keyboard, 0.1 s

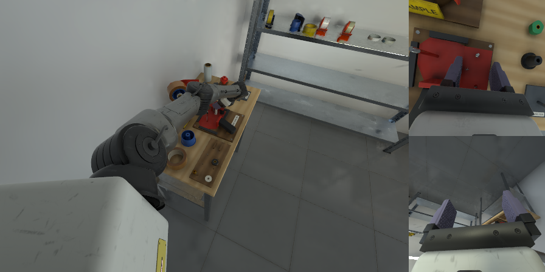R 447 365 -206, 6 99 10, -97 8 -23, 94. L 79 698 741, -59 76 28, 43 0 90, 55. Base. Head 86 54. Camera 787, 0 81 58, 100 0 0

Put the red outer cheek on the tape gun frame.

L> z12
